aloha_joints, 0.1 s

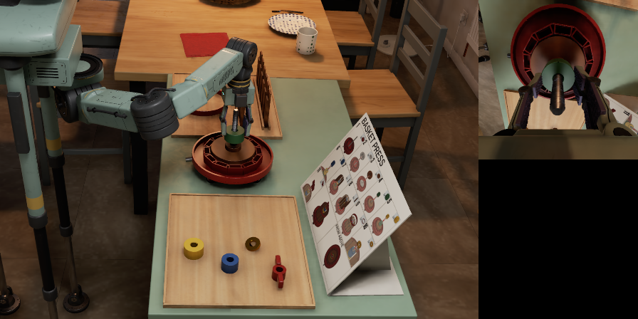R joints 56 109 -80 113 -68 92 -41, 658 29 143, 0 0 -100, 99 17 0, 53. Torso joints 584. Base. Camera 522 -1548 1187, 8 80 -59, 100 -5 7
[0.979, 1.899, -1.388, 1.968, -1.196, 1.605, -0.717, 0.45, 0.584, 0.000, 0.000, 0.000]

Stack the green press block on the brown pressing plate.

[0.980, 1.881, -1.415, 1.987, -1.224, 1.582, -0.709, 0.37, 0.584, 0.000, 0.000, 0.000]
